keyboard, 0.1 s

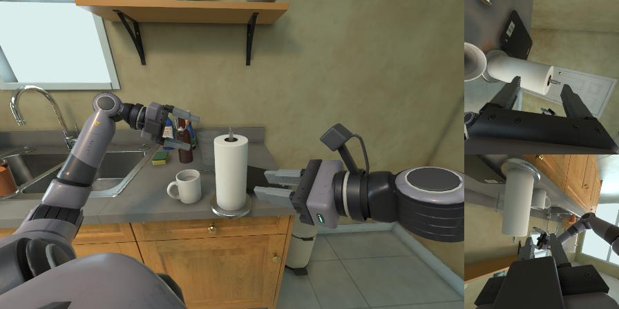R 69 197 276, -70 34 63, -54 32 -78, 34. L -122 161 484, 91 38 17, 39 -92 -1, 81. Camera 1323, 0 43 90, 100 0 0

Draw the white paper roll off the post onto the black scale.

R> a2 f15 w13 e4 j6 L> d7 f12 w13 e1 l4
